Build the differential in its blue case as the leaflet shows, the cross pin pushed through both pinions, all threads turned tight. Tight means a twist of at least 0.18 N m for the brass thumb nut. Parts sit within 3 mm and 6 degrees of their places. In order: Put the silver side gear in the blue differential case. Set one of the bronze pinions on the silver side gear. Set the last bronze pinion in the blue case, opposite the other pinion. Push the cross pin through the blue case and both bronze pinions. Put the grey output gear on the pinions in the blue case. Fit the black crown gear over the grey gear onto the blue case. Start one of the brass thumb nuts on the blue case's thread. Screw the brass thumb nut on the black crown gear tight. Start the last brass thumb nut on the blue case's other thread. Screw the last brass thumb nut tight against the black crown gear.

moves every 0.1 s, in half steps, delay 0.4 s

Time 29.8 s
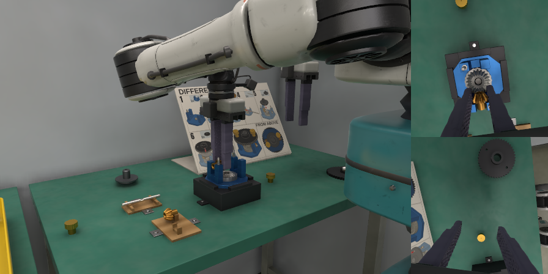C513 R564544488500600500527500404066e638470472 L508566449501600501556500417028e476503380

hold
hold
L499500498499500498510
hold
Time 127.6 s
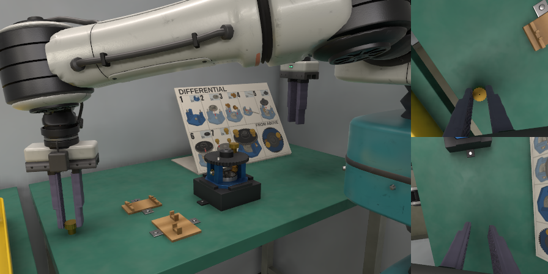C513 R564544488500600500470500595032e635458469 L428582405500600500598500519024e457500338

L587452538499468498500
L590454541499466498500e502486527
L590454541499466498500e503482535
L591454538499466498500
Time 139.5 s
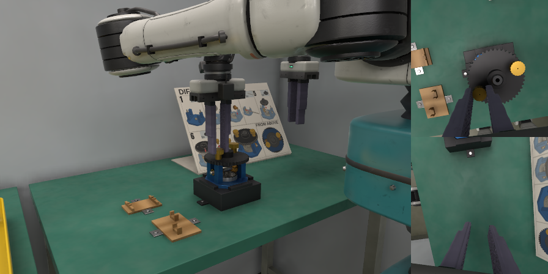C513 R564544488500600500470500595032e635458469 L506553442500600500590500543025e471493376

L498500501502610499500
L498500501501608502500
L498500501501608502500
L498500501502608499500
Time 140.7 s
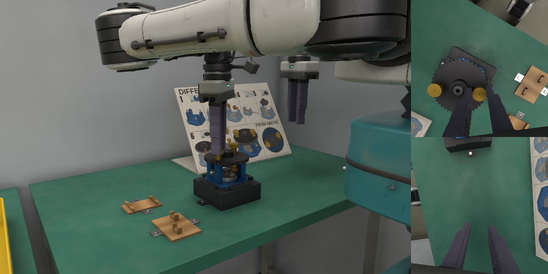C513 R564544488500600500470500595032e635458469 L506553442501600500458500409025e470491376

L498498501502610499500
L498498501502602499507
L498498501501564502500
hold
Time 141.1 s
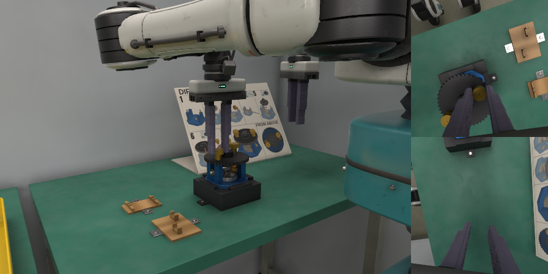C513 R564544488500600500470500595032e635458469 L506553442501600500405500469025e470490376

hold
L500500500
hold
L502502499500492500500
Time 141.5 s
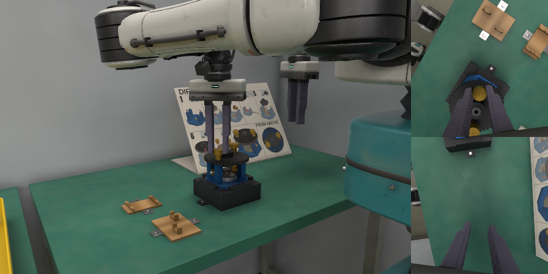C513 R564544488500600500470500595032e635458469 L506553442501600500404501527025e470490376

L502500499500456500500e500496500
L500500500500414500500
L500500500500396500500
L500500500499392498500
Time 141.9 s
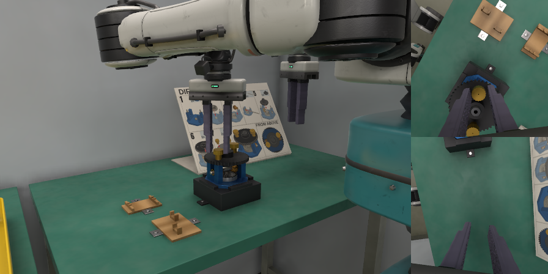C513 R564544488500600500470500595032e635458469 L506553443500600500403500526032e470490376

L500500500499392498500
L500500500500390500500
L500500500498390501500
L500500500498392501500
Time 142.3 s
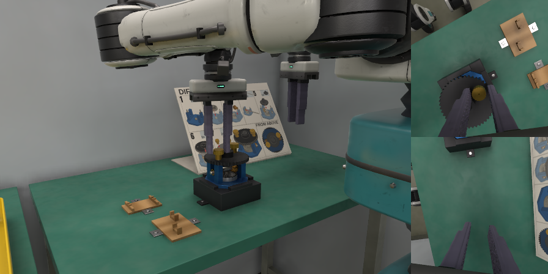C513 R564544488500600500470500595032e635457469 L506553442500600500406500465032e470490376

L500500500500392500500e500498500
L500500500500392500500
L500500500500392500500
L500500500500392500500
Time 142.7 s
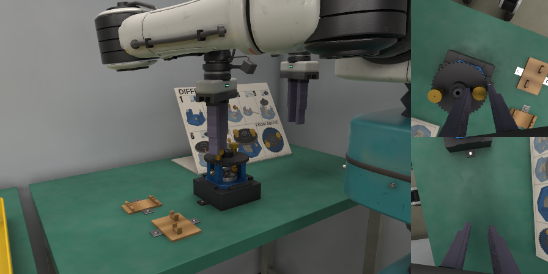C513 R564544488500600500470500595032e635457469 L506553442500600500462500407032e470490376

L500500500500392500500
L500500500500392500500
L500500500500392500500
L502500499500392500500
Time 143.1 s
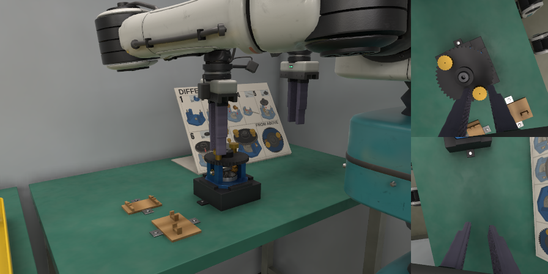C513 R564544488500600500470500595032e634457469 L506553443500600500542500409032e471491376

L502500499500390500500e497494499
Re499500496 L500500500500390500500
L498498501499392498500
L500498500499392498500
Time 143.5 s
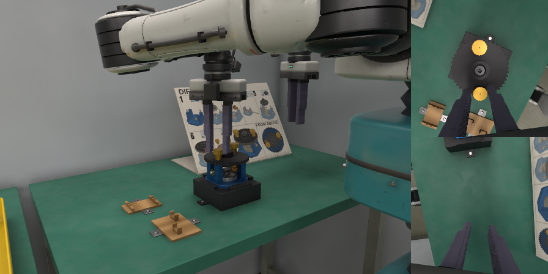C513 R564544488500600500470500595032e634457469 L506553442500600500595500468032e471492376

L500502500498392501500
L500500500498392501500
L500500500500392500500
L500500500500392500500
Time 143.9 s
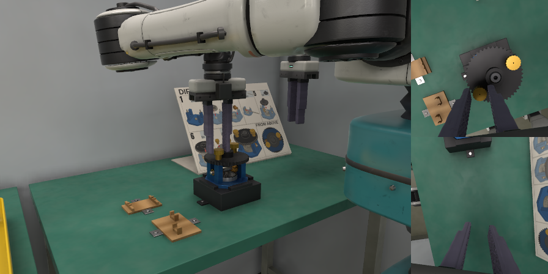C513 R564544488500600500470500595032e634457468 L506553442501600500588499547032e470491376

L500500500498392501500
L500500500498390501500
L500500500500390500500
L500500500500400500500
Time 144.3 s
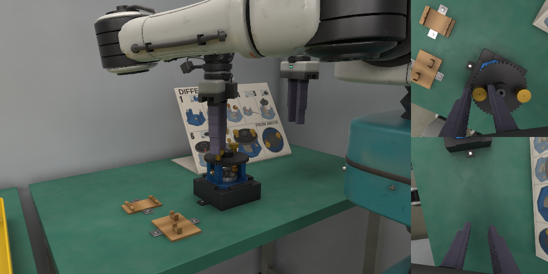C513 R564544488500600500470500595032e634457468 L506553442501600500526500597032e470492376

L500500500500438500500
L500500500500478500500
hold
L500500500500500500497
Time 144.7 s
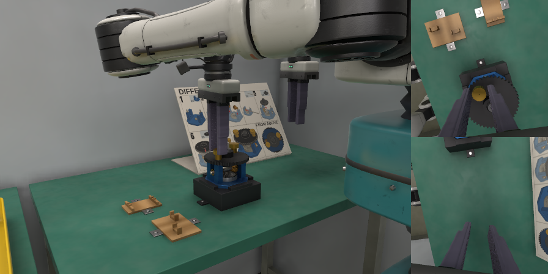C513 R564544488500600500470500595032e634457468 L506553442500600500447500585032e470493376

hold
hold
hold
L500500500500500500497
hold
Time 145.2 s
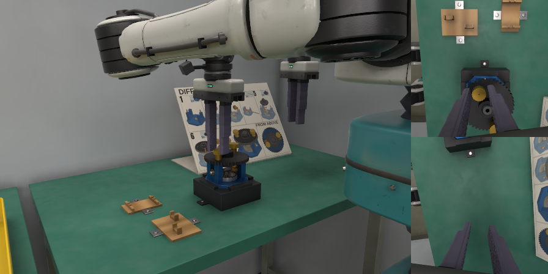C513 R564544488500600500470500595032e634457468 L506553442500600500432500574032e470493376

L500500500500500500497
hold
hold
hold
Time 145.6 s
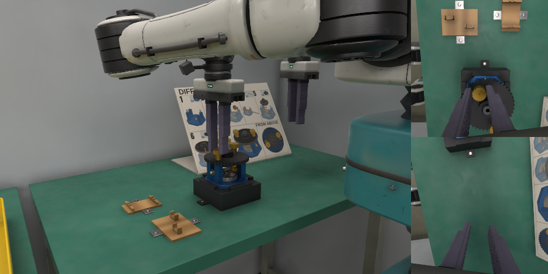C513 R564544488500600500470500595032e634457468 L506553442500600500432500574026e471493376

L500500500500546500500
L500500500500592500500
L500500500500608500500
L500500500500608500500
L500500500500608500500
L500500500500608500500
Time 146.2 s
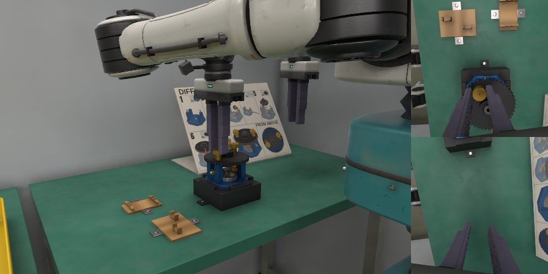C513 R564544488500600500470500595032e634457468 L506553442500600500443500582025e471493376

L500500500502608499500
L500500500502610499500
L500500500500610500500
L500500500500608500500
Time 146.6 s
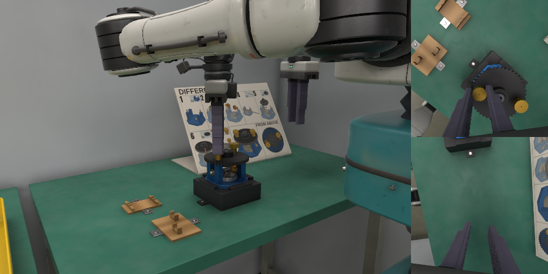C513 R564544488500600500470500595032e634457468 L506553442501600500520500598025e471492376

L500500500502608499500
L500500500502608499500
L500500500500608500500
L497500499500610500500
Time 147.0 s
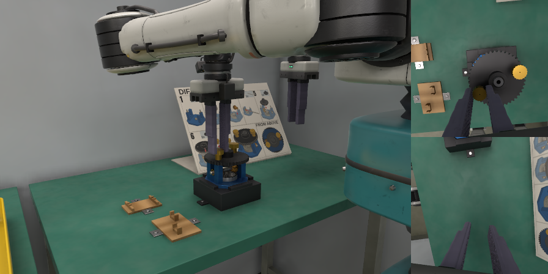C513 R564544488500600500470500595032e634457468 L506553443501600500586500552025e471492376

L497500499502610499500
L498500501502608499500
L498500501501608502500
L498500501501608502500
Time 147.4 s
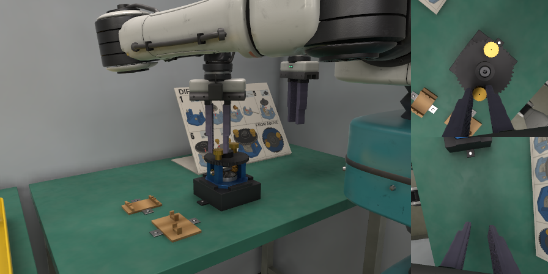C513 R564544488500600500470500595032e634457468 L506553443501600500596499474025e471491376

L498500501500608500500
L498500501500608500500
L498500501503610501500
L498500501503610501500
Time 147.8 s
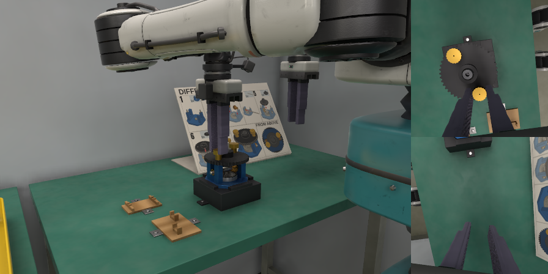C513 R564544488500600500470500595032e634457468 L506553442501600500546500411025e470491376

L498500501500608500500
L498500501500608500500
L498500501500608500500
L498500501503608501500
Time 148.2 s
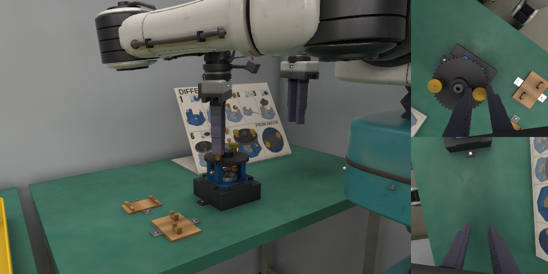C513 R564544488500600500470500595032e634457468 L506553442501600500467500406025e470490376

L498500501503608501500
L498500501500602500507
L498500501500564500500
hold
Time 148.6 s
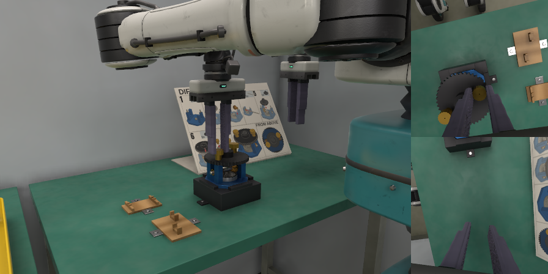C513 R564544488500600500470500595032e634457468 L506553442501600499409501460025e470490376

L500500500500504500500
L502500499500492500500
L502500499500454500500
L500500500500414500500
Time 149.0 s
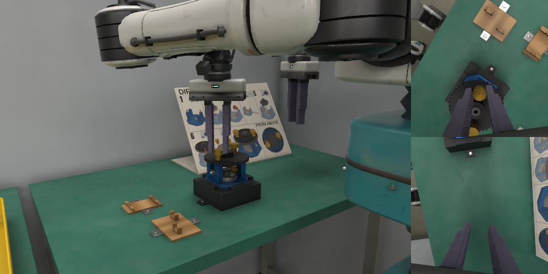C513 R564544488500600500470500595032e634457468 L506553442501600500403501526031e470490376

L500500500498396501500
L500500500498392501500
L500500500500392500500
L500500500500392500500e500498500
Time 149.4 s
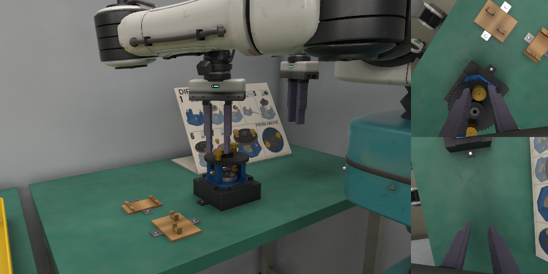C513 R564544488500600500470500595032e634457468 L506553442501600500401501513032e470490376

L500500500499390498500
L502500499499390498500
L500500500498392501500
L500500500498392501500
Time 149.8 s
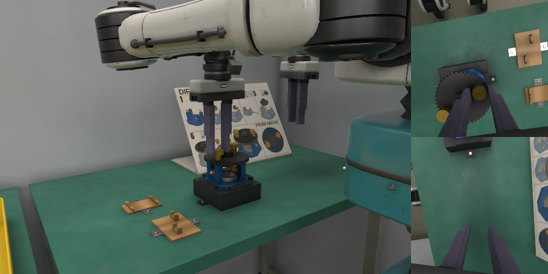C513 R564544488500600500470500595032e634457468 L506553443500600500421500438032e470490376

L500500500500392500500
L500500500500392500500
L500500500500392500500
L500500500500392500500e501498502
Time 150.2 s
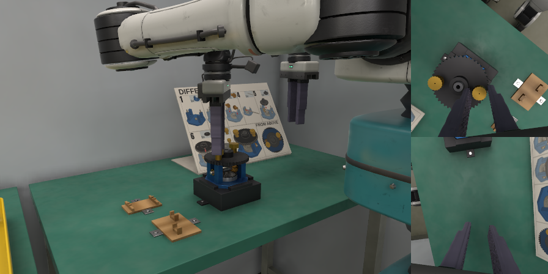C513 R564544488500600500470500595032e634457468 L506553442501600500492500400032e470490376

L500500500500392500500
L500500500500390500500
L500500500500390500500
L500500500500392500500
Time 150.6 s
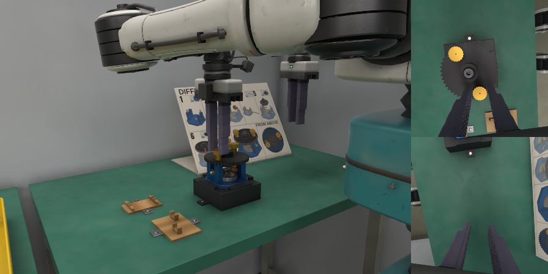C513 R564544488500600500470500595032e634457468 L506553442501600500567499426032e470491376

L500500500498392501500
L500500500497392499500
L500500500500392500500
L500500500500392500500
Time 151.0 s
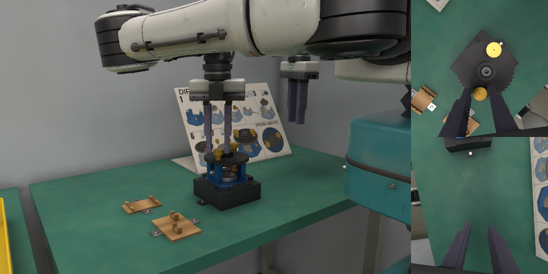C513 R564544488500600500470500595032e634457468 L506553442500600500600500498032e470491376

L500500500500392500500
L500500500498392501500e500498500
L500500500498392501500
L500500500500390500500
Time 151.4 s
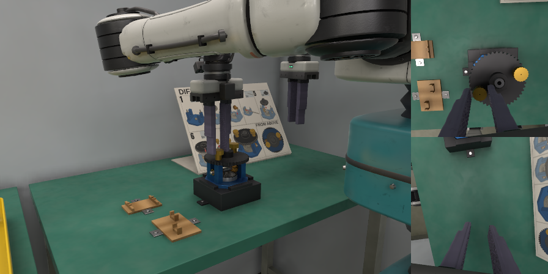C513 R564544488500600500470500595032e634457468 L506553443501600500570500572032e471493376

L500500500500390500500
L500500500499400498500
L500500500499438498500
L500500500498478501500
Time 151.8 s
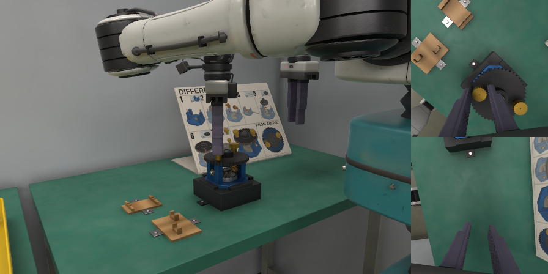C513 R564544488500600500470500595032e634457468 L506553443500600500496500600032e471493376

hold
L500500500500500500497
hold
L500500500
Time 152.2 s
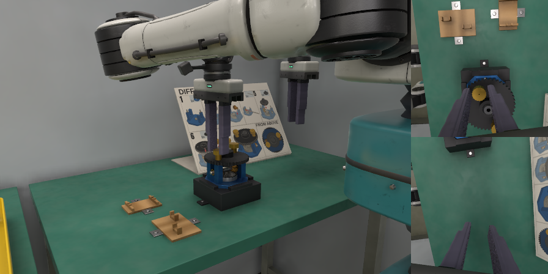C513 R564544488500600500470500595032e634457468 L506553442501600500434501575032e471494376

hold
L500500500500500500497
L500500500
L500500500500500500497
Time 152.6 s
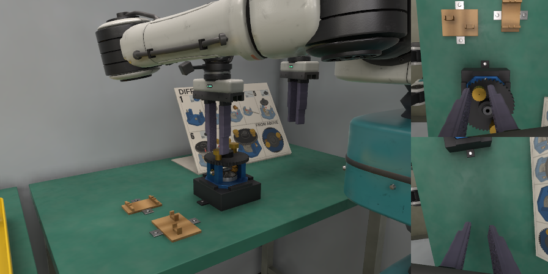C513 R564544488500600500470500595032e634457468 L506553442501600500433501574032e471494376

hold
hold
hold
L500500500500546500500
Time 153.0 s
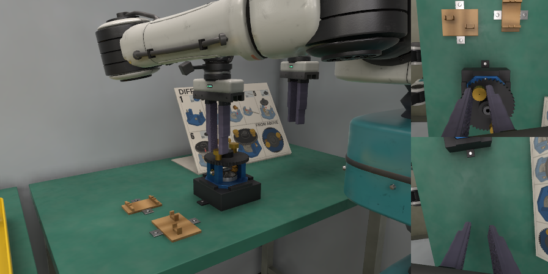C513 R564544488500600500470500595032e634457468 L506553442501600500433501574025e471494376

L500500500502590499500
L500500500502606499500
L500500500503608501500
L500500500501610502500
L500500500500610500500
L500500500500608500500
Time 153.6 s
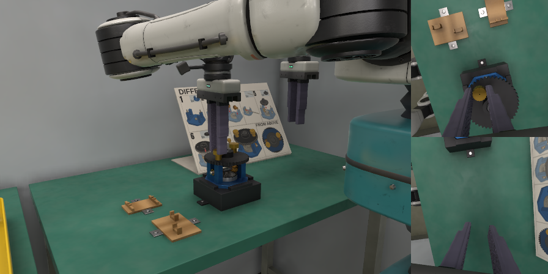C513 R564544488500600500470500595032e634457468 L506553442501600500460501592025e471494376

L500500500502608499500
L500500500502608499500
L500500500500608500500
L500500500500608500500
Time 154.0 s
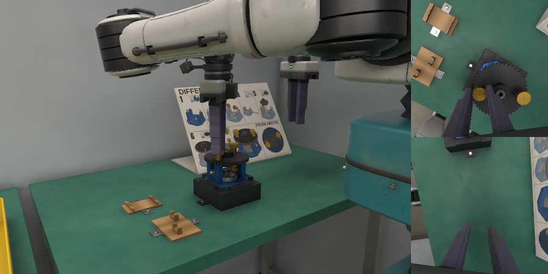C513 R564544488500600500470500595032e634457468 L506553443500600500540500592025e471493376

L499500498502610499500
L499500498502610499500
L499500498500608500500
L497500499500608500500
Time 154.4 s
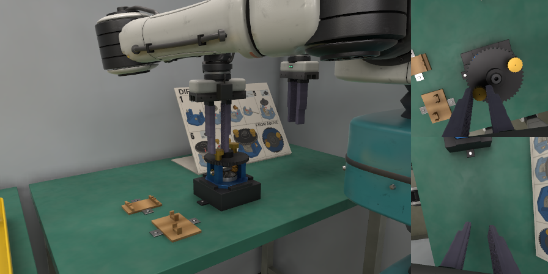C513 R564544488500600500470500595032e634457468 L506553443501600500594500534025e471492376

L497500499500608500500
L497500499501608502500
L497500499501608502500
L498500501500608500500
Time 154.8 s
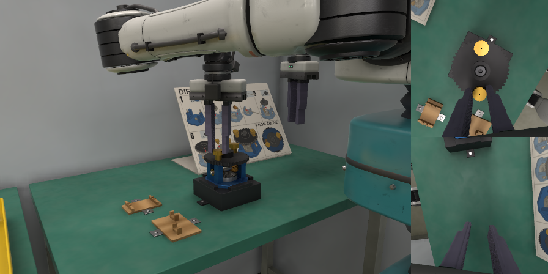C513 R564544488500600500470500595032e634457468 L506553443501600500589499454025e470491376

L498500501500608500500
L498500501502608499500
L498500501502608499500
L498500501501608502500
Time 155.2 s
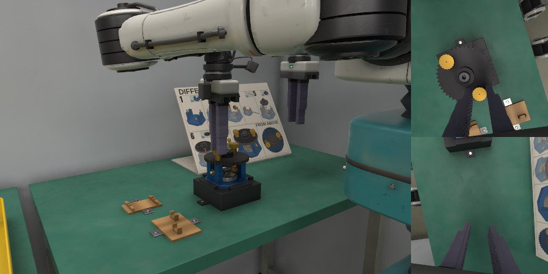C513 R564544488500600500470500595032e634457468 L506553442500600500528500404025e470491376

L498498501501608502500
L498498501502610499500
L498498501502610499500
L498500501503608501500
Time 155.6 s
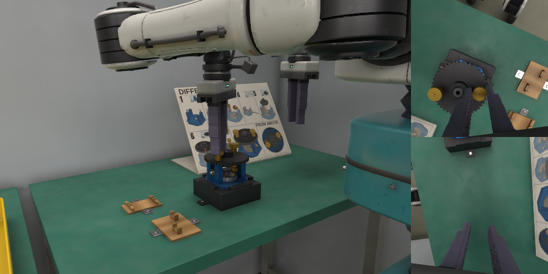C513 R564544488500600500470500595032e634457468 L506553442501600500449500414025e470490376

L498500501501600502507
L498498501501562502500
L498498501500522500500
L498500501500504500500
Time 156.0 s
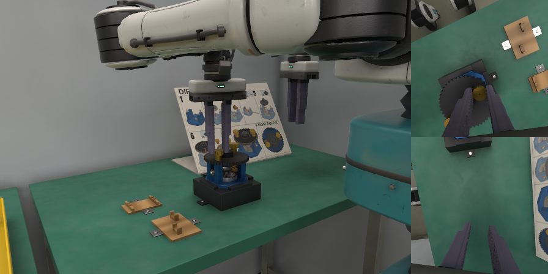C513 R564544488500600500470500595032e634457468 L506553442501600500402501479025e470490376

hold
hold
L502500499500492500500
L502500499500456500500
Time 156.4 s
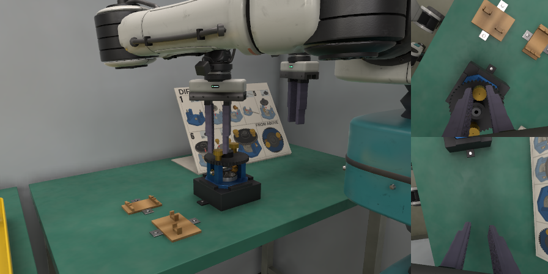C513 R564544488500600500470500595032e634457468 L506553442501600500404501526025e470490376

L500500500500418500500
L500500500500400500500
L502500499500396500500e501496502
L502500499498396501500
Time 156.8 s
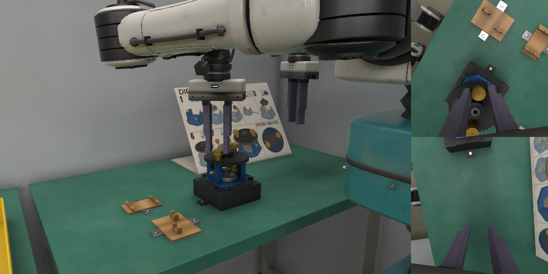C513 R564544488500600500470500595032e634457468 L505553442501600500403501524032e470490376

L500500500499398498500
L500500500499398498500
L500500500500396500500
L500500500498396501500
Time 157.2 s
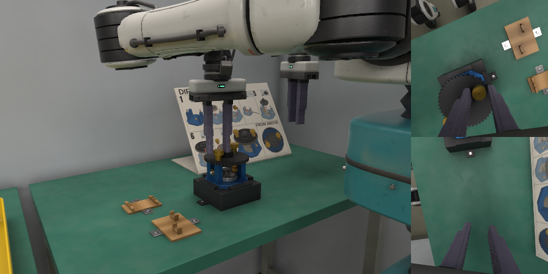C513 R564544488500600500470500595032e634457468 L506553442500600500410500457032e470490376

L500500500500396500500
L500500500500396500500
L500500500500398500500
L500500500499398498500
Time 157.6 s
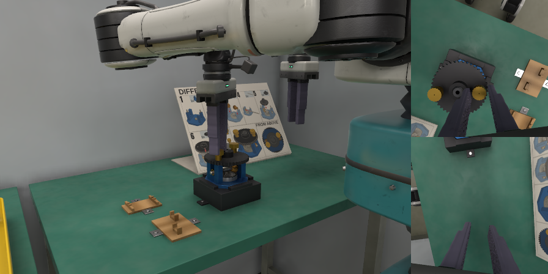C513 R564544488500600500470500595032e634457468 L506553442500600500466500406032e470490376

L500500500499396498500
L500500500498396501500
L500500500498396501500
L500500500500396500500
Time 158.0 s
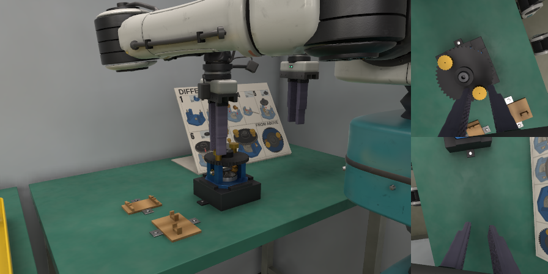C513 R564544488500600500470500595032e634457468 L506553442500600500542500409032e470491376

L500500500500396500500e500498500
L500500500500398500500
L500500500500398500500
L500502500498396501500
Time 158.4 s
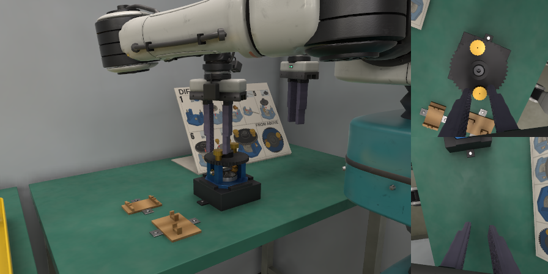C513 R564544488500600500470500595032e634457468 L506553442501600499594499465032e471492376

L500500500498404501500
L500500500500440500500
L500500500500478500500
hold
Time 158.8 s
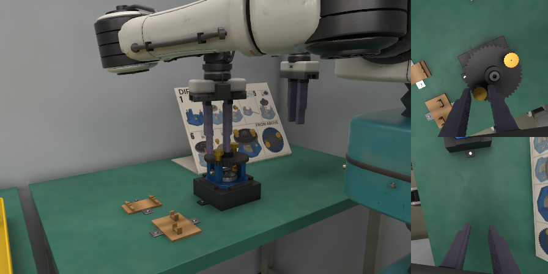C513 R564544488500600500470500595032e634457468 L506553442501600500591499540032e470492376

L500498500500500500497
L500498500
L500500500
L500500500500502500497
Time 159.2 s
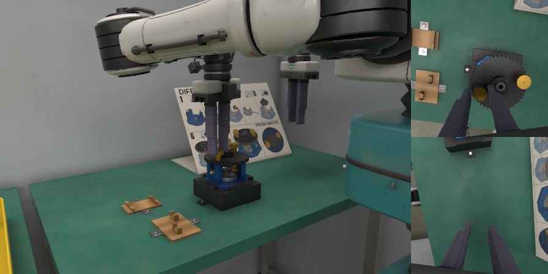C513 R564544488500600500470500595032e634457468 L506553442501600500563500577032e471492376

hold
L500500500500500500497
hold
L500500500500500500497
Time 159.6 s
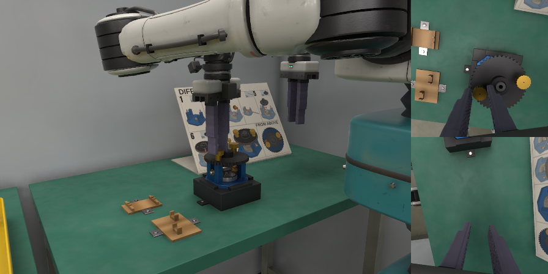C513 R564544488500600500470500595032e634457468 L506553442501600500563500578029e471492376

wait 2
L500500500500546500490
L500500500500592500490
L500500500500608500490
L499500498502610499500
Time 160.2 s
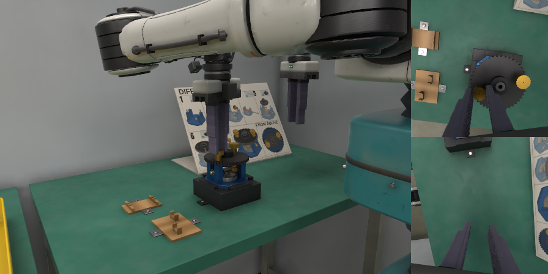C513 R564544488500600500470500595032e634457468 L506553443501600500564500577025e471492376

L499500498502610499500
L499500498500610500500
L499500498500610500500
L497500499500610500500
